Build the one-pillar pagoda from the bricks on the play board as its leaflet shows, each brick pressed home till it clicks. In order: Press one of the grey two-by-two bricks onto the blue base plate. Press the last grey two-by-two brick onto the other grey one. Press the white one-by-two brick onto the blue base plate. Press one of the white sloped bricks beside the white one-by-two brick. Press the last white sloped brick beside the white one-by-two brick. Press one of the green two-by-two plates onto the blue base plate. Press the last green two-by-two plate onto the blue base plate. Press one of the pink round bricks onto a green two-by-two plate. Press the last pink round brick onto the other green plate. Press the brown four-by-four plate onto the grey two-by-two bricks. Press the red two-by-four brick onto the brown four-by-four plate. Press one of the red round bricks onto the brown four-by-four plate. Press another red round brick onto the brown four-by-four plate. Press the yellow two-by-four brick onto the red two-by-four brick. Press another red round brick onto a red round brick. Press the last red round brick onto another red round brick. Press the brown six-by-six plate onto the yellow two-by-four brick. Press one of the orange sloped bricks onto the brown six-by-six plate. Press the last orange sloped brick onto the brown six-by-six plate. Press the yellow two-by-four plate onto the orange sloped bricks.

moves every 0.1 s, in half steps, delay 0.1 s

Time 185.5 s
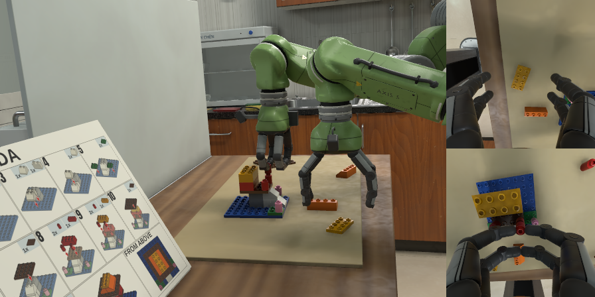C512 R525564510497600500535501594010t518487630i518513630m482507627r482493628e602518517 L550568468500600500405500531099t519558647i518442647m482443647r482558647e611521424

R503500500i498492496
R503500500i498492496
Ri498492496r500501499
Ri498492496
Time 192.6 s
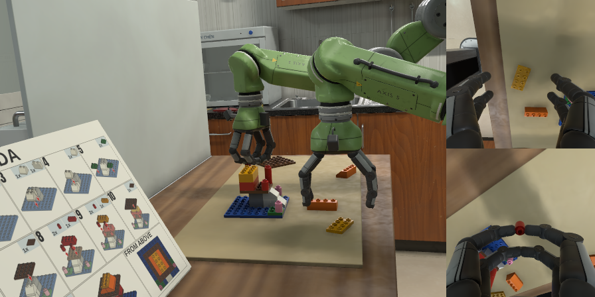C512 R515564537499600500570500572010t519486630i518513630m482506627r482494627e591513527 L550568468501600500405501531099t519558647i518442647m482443647r482558647e611521424

R517454398t500505498i500492496m500499500r500501499
R518468395
R518480395t500504498
R518488400
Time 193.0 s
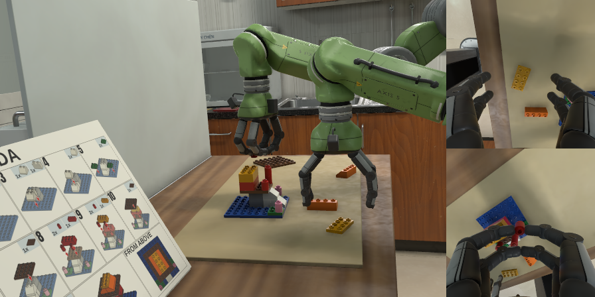C512 R518556514500600500570500572010t519486630i518513630m482507627r482493628e593512518 L550568468500600500405500531099t519558647i518442647m482443647r482558647e611521424

R517496414
R513506429
R510518451
R506528472
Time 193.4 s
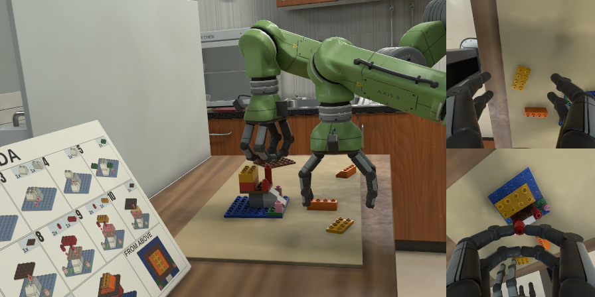C512 R521559498500600500570500572010t519486630i518513630m482507627r482493628e595513512 L550568467500600500405500531099t519558647i518442647m482443647r482558647e611521424

R503528488
R502520496
R503510500
hold
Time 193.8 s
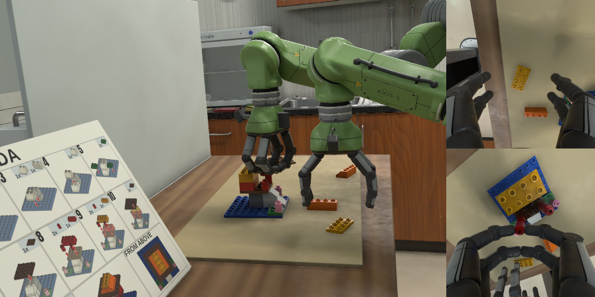C512 R521562497500600500570500572010t519486630i518513630m482507627r482493628e595515512 L550568468500600500405500531099t519558647i518442647m482443647r482558647e611521424

hold
hold
R504504502
R504510502
R504510502
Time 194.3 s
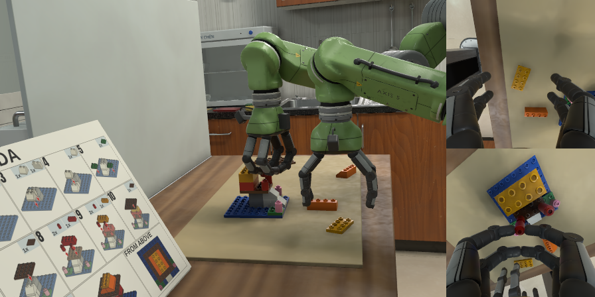C512 R521564497500600500570500571010t519486630i518513630m482507627r482493628e596515512 L550568468500600500405500531099t519558647i518442647m482443647r482558647e611521424

R501506502
R501504502
hold
hold
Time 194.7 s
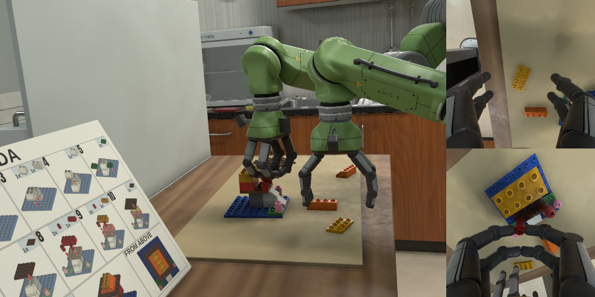C512 R521565497500600500570500572010t519486630i518513630m482507627r482493628e596515512 L550568468500600500405500531099t519558647i518442647m482443647r482558647e611521424

R503504500501500502500
R504510499502500503500
R506512501t500505497i501492496m500498499
R504508502t500506497i501491495m500497498r500503498
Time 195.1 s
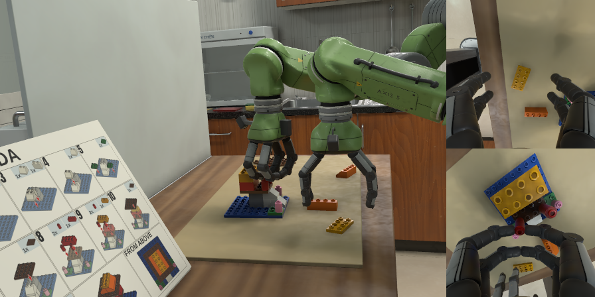C512 R521566497498600501570500572010t519486630i518512630m482506627r482493628e597516512 L550568468500600500405500531099t519558647i518442647m482443647r482558647e611521424

Ri501490495m500496498r500504498
R503504500t500508497i501489495m500495497r500505497
Ri501488495m500495497r500506497
Ri501488494
Ri501488494
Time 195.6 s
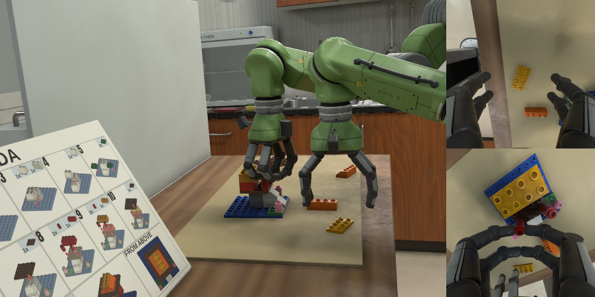C512 R521566497499600501570500572011t519485630i518512630m482507627r482493627e597516512 L550568468500600500405500531099t519558647i518442647m482443647r482558647e611521424

Ri502489494r500505497
Rt500505498i501492496m500496498r500504498
R504502502t500502499i500497499m500499499r500501499
Rt500499500i500500501m500501500r500499500
Rt500499500i500501500
R503500500t500498500i500502500m500502500r500498500
R503494500t500498500i500503500m500503500r500497500
R503488500t500495500i500506500m500508501r500492501
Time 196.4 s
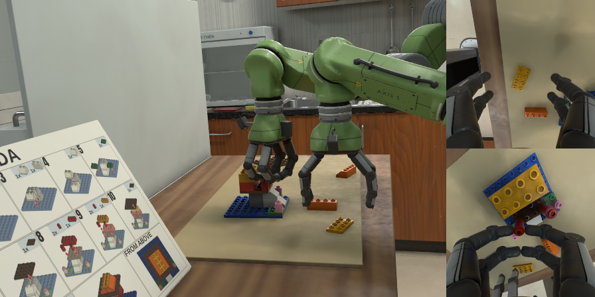C512 R522566497499600501570500572015t519483630i518514630m482509627r482491628e597516512 L550568468501600500405500531099t519558647i518442647m482443647r482558647e611521424

R503478500t500490501i500511501m500515502r500485502
R503472500t500486500i500515500m500519502r500481502
R502474499t500487505i500515504m500519505r500481505
R501478502t500492503
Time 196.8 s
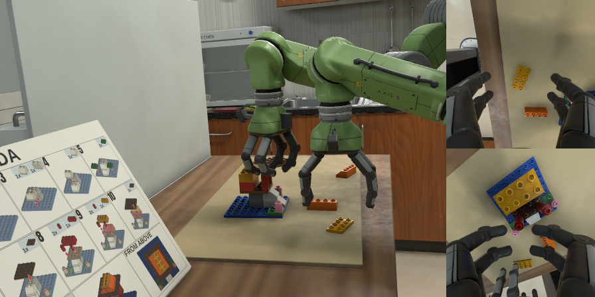C512 R522561497499600501570500572044t519468632i518529631m482528631r482472631e596515512 L550568468500600500405500531099t519558647i518442647m482443647r482558647e611521424

R501484512500502500500t500497502m500507503
R505488526
R508492549500504500500
R510492571500508500500
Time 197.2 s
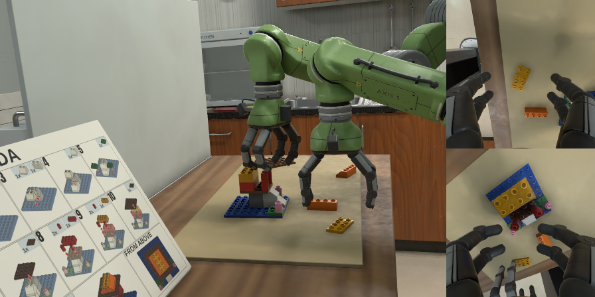C512 R522558505499600501572501570052t519466634i518534634m482534634r482466634e597515514 L550568467501600500405500531099t519558647i518442647m482443647r482558647e611521424

R512496594500510500500
R513500609500510500500e511508537
R514508613502512499500e509510538
R514514616502512499500e507506538
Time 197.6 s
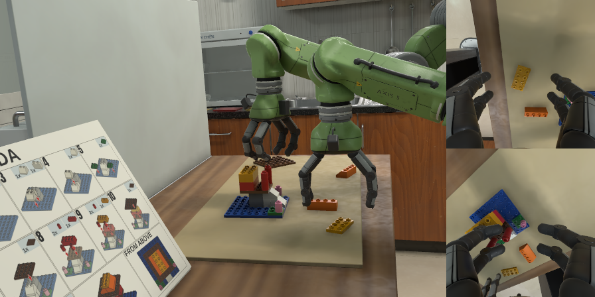C512 R525559526499600500577501564052t519466634i518534634m482534634r482466634e600516522 L550568468501600500405500531099t519558647i518442647m482443647r482558647e611522424

R514518616500512500500e507504538
R514520616500514500500e502504539
R514520616502512499500
R515522615502512499500
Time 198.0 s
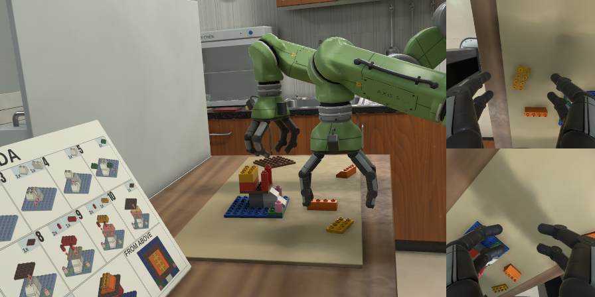C512 R528564554500600500583500556052t519466634i518534634m482534634r482466634e600517531 L550568468500600500405500531099t519558647i518442647m482443647r482558647e611522424

R514520613501512502500
R515522615501510502500
R514520616502510499500
R513520614502510499500
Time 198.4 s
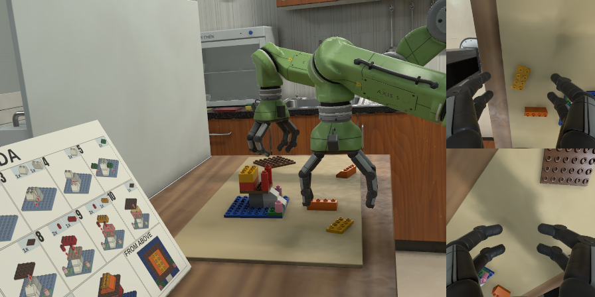C512 R530568577500600499587500549052t519466634i518534634m482534634r482466634e598515542 L550568468500600500405500531099t519558647i518442647m482443647r482558647e611522424

R513520614503508500500
R513520611503506500500
R512518597501504502500
R510516578501504502500
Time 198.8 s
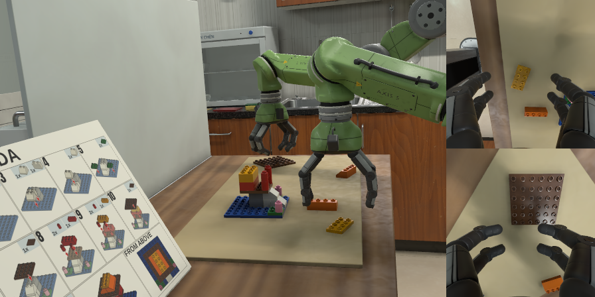C512 R533573601501600499589500545052t519466634i518534634m482534634r482466634e594509555 L550568468500600500405500531099t519558647i518442647m482443647r482558647e611522424

R506514554
R503512530
R501506512
hold
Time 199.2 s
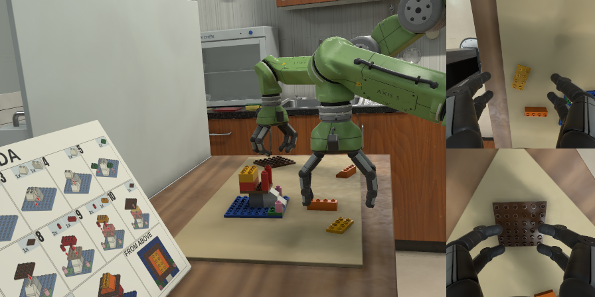C512 R534576609500600499590500544052t519466634i518534634m482534634r482466634e592505560 L550568468500600500405500531099t519558647i518442647m482443647r482558647e611522424

hold
hold
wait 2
R502498496
hold
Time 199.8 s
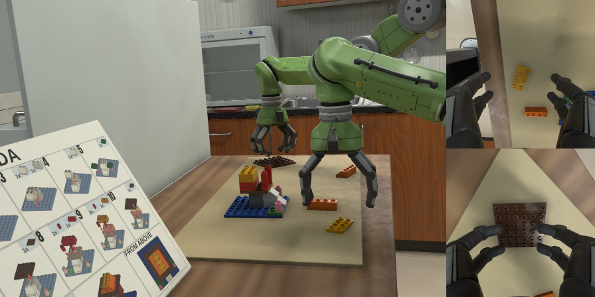C512 R534576609500600500590500544052t519466634i518534634m482534634r482466634e593505560 L550568468500600500405500531099t519558647i518442647m482443647r482558647e611522424

hold
R500498497
hold
R500504497
R500516500501502502500
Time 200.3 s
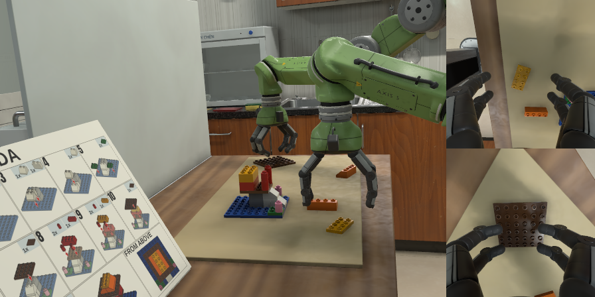C512 R533577609500600500590500544052t519466634i518534634m482534634r482466634e592505560 L550568468500600500405500531099t519558647i518442647m482443647r482558647e611522424

R500522500
R500518500
R502514499
R502512499
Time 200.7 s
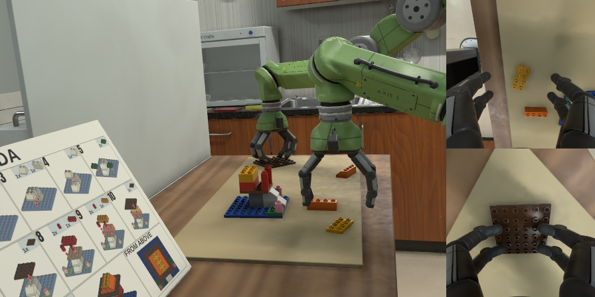C512 R533582609500600500590500543052t519466634i518534634m482534633r482466633e592505560 L550568468500600500405500531099t519558647i518442647m482443647r482558647e611522424

R502508499
Rr500499501
hold
Ri500501500m500501501
Rr500498501
Rt500505497i500496497m500495498r500504498
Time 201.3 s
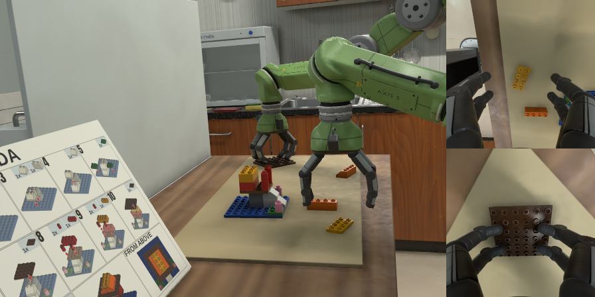C512 R533582610499600500590501543052t519466633i518534634m482534633r482467633e592505561 L550568468500600500405500531099t519558647i518442647m482443647r482558647e611522424

R503506498m500495497
R503506498i500496497m500501500r500504498
Rt500498501i500499500m500499500r500500499
R503506498t500501501i500496499m500495499r500504499
Rt500503500i500493498m500492498r500506498
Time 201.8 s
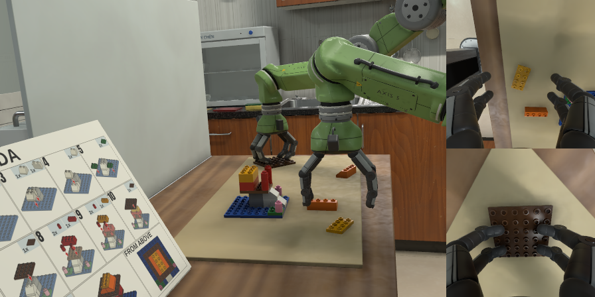C512 R533582610500600500590500543048t519468632i518532632m482533631r482468631e591504561 L550568468500600500405500531099t519558647i518442647m482443647r482558647e611522424

hold
R502506496
R502504496m500493499
R502500496
R502496496
R502490496
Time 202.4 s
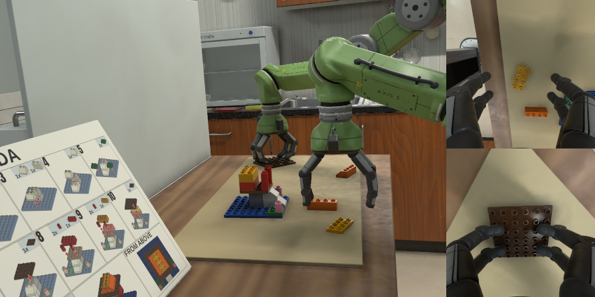C512 R533582610500600500590500543047t519468632i518532632m482533631r482468631e592505561 L550568468500600500405501531099t519558647i518442647m482443647r482558647e611522424

R503482498
R503478498
R502484499
R502492499
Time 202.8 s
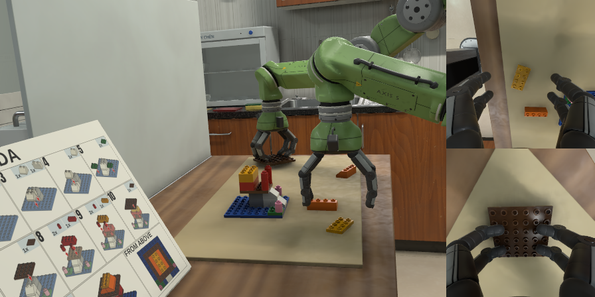C512 R533579609499600500590500543047t519469632i518532632m482532632r482468631e592505560 L550568468500600500405500531099t519558647i518442647m482443647r482558647e611522424

hold
hold
hold
R500490497
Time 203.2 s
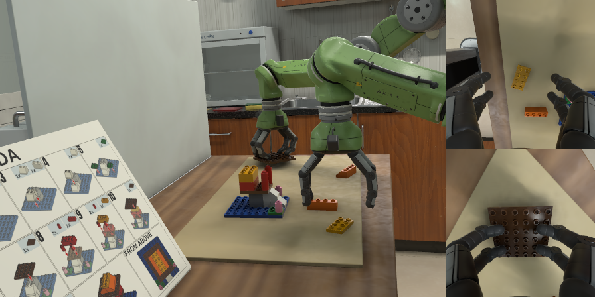C512 R533579610500600500590500543047t519469632i518531632m482532632r482468631e592505560 L550568468500600500405501531099t519558647i518442647m482443647r482558647e611522424

R501480494
R500474487500504500500
R498472474500506500500
R492474451500510500500
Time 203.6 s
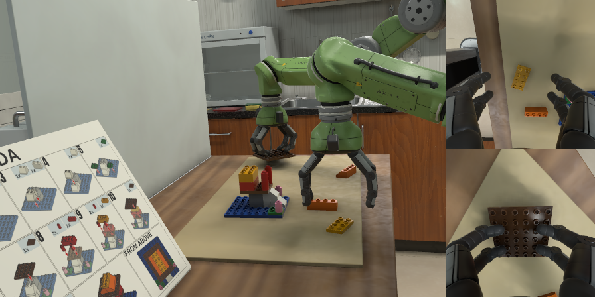C512 R533575608499600500591501541047t519469632i518531632m482532632r482468631e593507558 L550568468500600500405500531099t519558647i518442647m482443647r482558647e611522424

R488478429499514498500
R485476408499518498500
R479474392500522500500
R479474385500522500500
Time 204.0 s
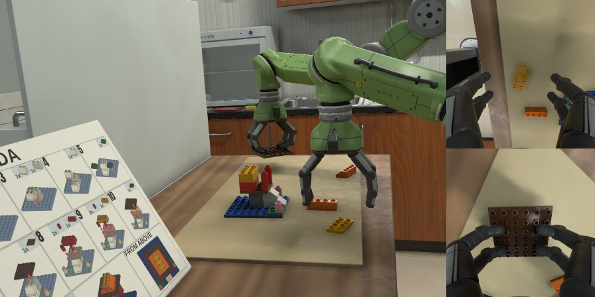C512 R530570591499600500595501531047t519469632i518531632m482532632r482468631e595512547 L550568468500600500405501531099t519558647i518442647m482443647r482558647e611522424

R479472385499520498500
R479472385499520498500
R479472385499520498500
R479472385497520500500
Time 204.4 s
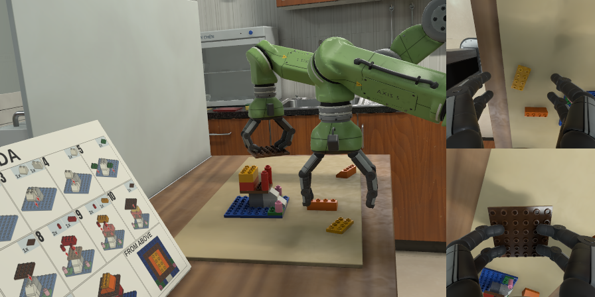C512 R525564566499600501599500515047t519469632i518531632m482532632r482468631e596514536 L550568468500600500405500531099t519558647i518442647m482443647r482558647e611522424

R478472383497520500500
R479474385499520498500
R479472385499518498500
R479476385497518500500
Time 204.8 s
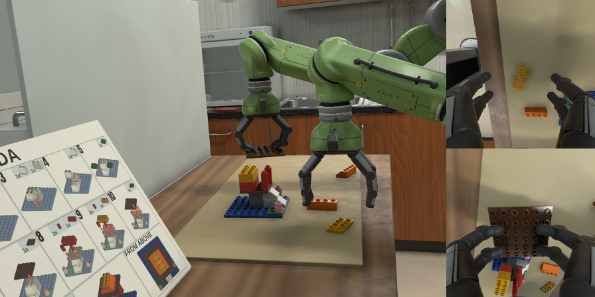C512 R520558541500600501600500500047t519469632i518531632m482532632r482468631e593514527 L550568468500600500405500531099t519558647i518442647m482443647r482558647e611522424

R477482386497520500500
R479490388500520500500
R481494391498518501500
R485498403498516501500
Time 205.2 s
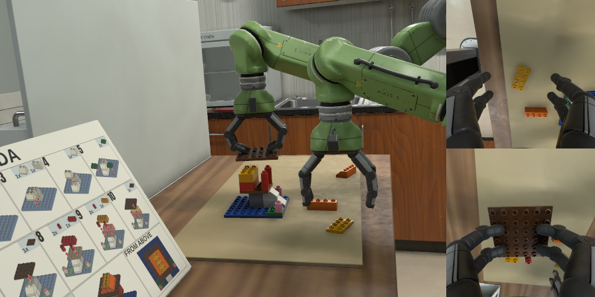C512 R515555516500600501599500485047t519469632i518531632m482532632r482468631e589511517 L550568468500600500405500531099t519558647i518442647m482443647r482558647e611522424

R487502421498514501500
R491506446497510500500
R495508468498506501500
R499506486498504501500
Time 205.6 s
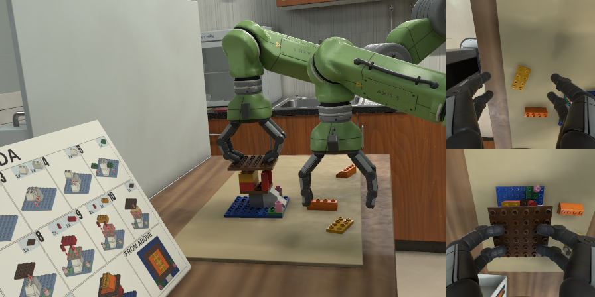C512 R512556500500600500597500476047t519469632i518531632m482532632r482468631e586510512 L550568467500600500405500531099t519558647i518442647m482443647r482558647e611522424

Ri500495499m500493498r500507498
hold
hold
hold
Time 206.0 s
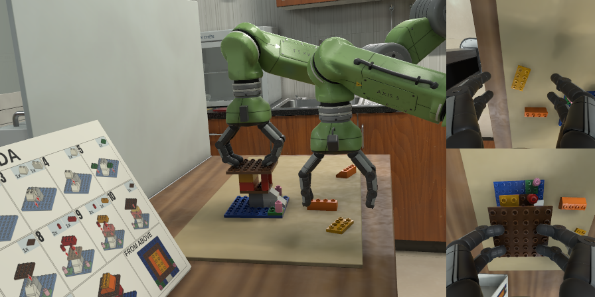C512 R511557499500600500597500475047t519469632i518531632m482532632r482468631e586510512 L550568468500600500405500531099t519558647i518442647m482443647r482558647e611522424

hold
R504500502
R504500505
R502498503
hold
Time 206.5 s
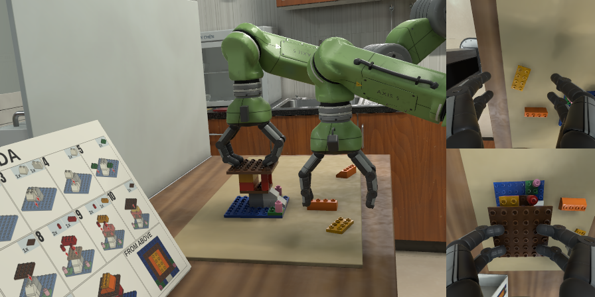C512 R512557500500600500597500475047t519469632i518531632m482532632r482468631e586510512 L550568468500600500405500531099t519558647i518442647m482443647r482558647e611522424

hold
R506502511
R509504521500498500500
R508502527
R508500529
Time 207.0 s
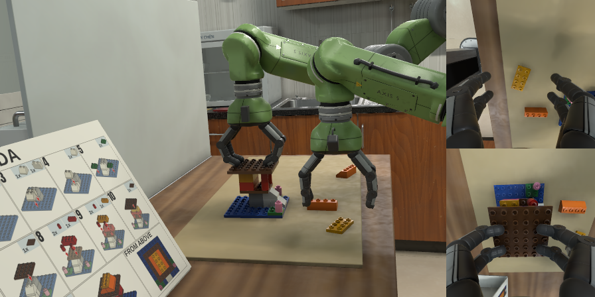C512 R512558502500600500597500476047t519469632i518531632m482532632r482468631e587511514 L550568467501600500405500531099t519558647i518442647m482443647r482558647e611522424

R507500525
R505504516
R503506508
R504506502
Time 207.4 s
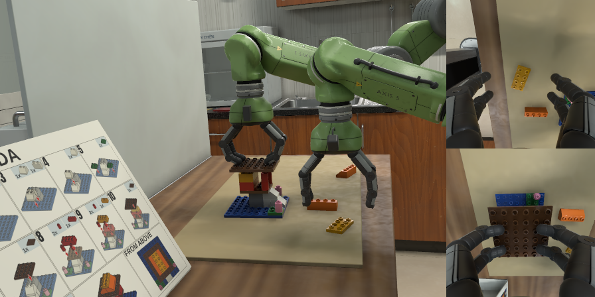C512 R513559507500600500597500476047t519469632i518531632m482532632r482468631e588512515 L550568468500600500405500531099t519558647i518442647m482443647r482558647e611522424

hold
R502500499
hold
R503500500
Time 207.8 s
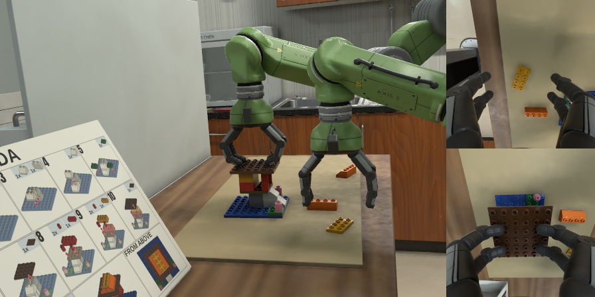C512 R513559507500600500597500476047t519469632i518531632m482532632r482468631e588512515 L550568468500600500405500531099t519558647i518442647m482443647r482558647e611522424

R503502500
R504510502499500498500
R504522502498500497500
R507532502498500494500
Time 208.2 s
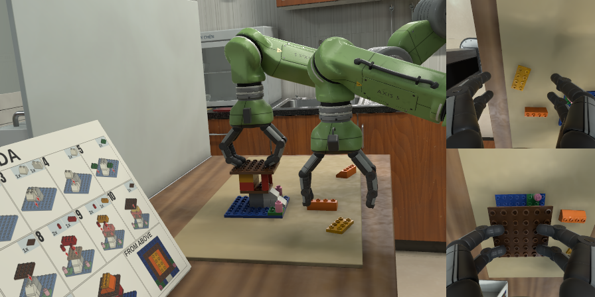C512 R513560507500600499597499476047t519469631i518532632m482533631r482468631e588512516 L550568467500600500405500531099t519558647i518442647m482443647r482558647e611522424

R510540503498500491500
R510540503
R510534503
R508516501503500498500
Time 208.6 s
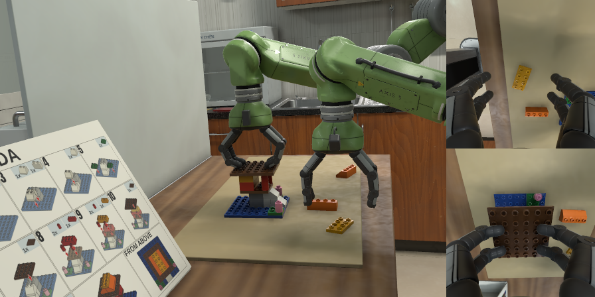C512 R513561507501600498597498476047t519469631i518532631m482533630r482468630e587512516 L551568467500600500405500531099t519558647i518442647m482443647r482558647e611522424

R506500501504500502500
R504498502504500502500
R504498502
Ri500494498
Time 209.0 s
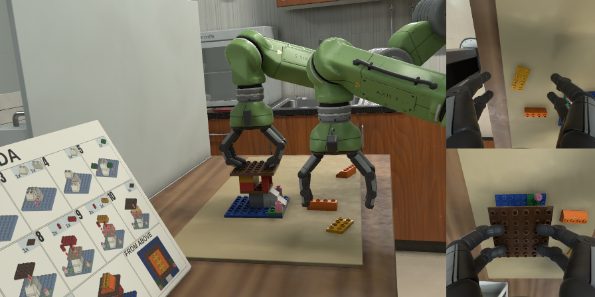C512 R513560507500600500597500476046t519469632i518531632m482532631r482468631e589513515 L550568467501600500405501531099t519558647i518442647m482443647r482558647e611522424

hold
Rt500502499i500495498m500495499r500505499
R503498500t500501500i500499500m500498500r500502500
Rt500500501i500501501m500501501r500500501
Rt500498502i500502502m500502502r500499502
R503496500t500498502i500503503m500503503r500497503
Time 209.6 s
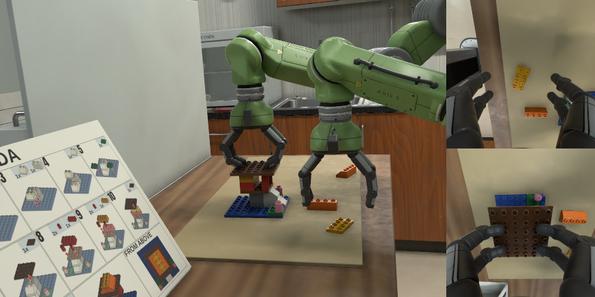C512 R513560507500600500597500476048t519468634i518532633m482533632r482468632e589512515 L550568468500600500405500531099t519558647i518442647m482443647r482558647e611522424

R503494500t500497504i500503504m500504504r500496504
R503490500t500497503i500504504m500504504
R503480500r500497503
R501474502i500504502
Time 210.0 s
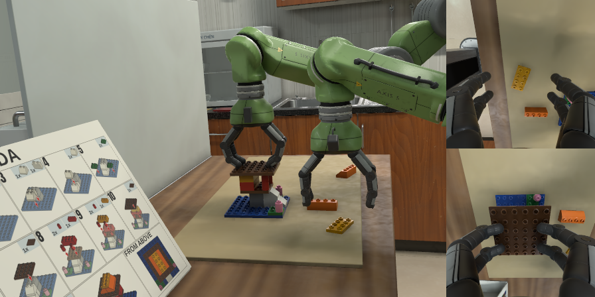C512 R513557507500600500597500476054t519465637i518535638m482537636r482464636e588512515 L550568468501600500405500531099t519558647i518442647m482443647r482558647e611522424

R505478506500506500500t500499500i500501500
R512488516500514500500i500500499
R522494531500526500500i500500499
R532496548500540500500
